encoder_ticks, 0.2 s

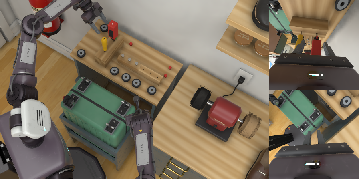R joints 115 31 -117 106 -45 21 -88, 476 -7 974, 2 42 -91, 98 -18 -7, 20. L joints 118 57 -138 47 -66 63 27, 572 498 1026, 28 -55 -79, 88 48 -3, 66. Torso joints 711. Base. Camera 188 -439 2448, 23 34 -91, 87 -49 3
3353,2405,711,3255,1541,2288,1049,20,3392,2699,482,2586,1297,2762,2358,66,711,0,0,2048

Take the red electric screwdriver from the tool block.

3354,2406,712,3256,1541,2288,1050,20,3351,2691,517,2559,1337,2784,2370,66,711,0,0,2048
